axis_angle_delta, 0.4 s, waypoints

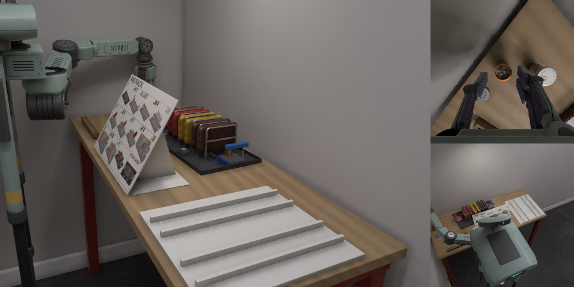R 690 456 74, 9 8 -99, 68 -74 0, 55. Base. Camera 173 -1331 505, 42 84 -34, 90 -43 5

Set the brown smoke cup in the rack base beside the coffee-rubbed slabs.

position: 0.3 0.1 -3.3; rotation: 0.97 -0.01 -0.25 0.2
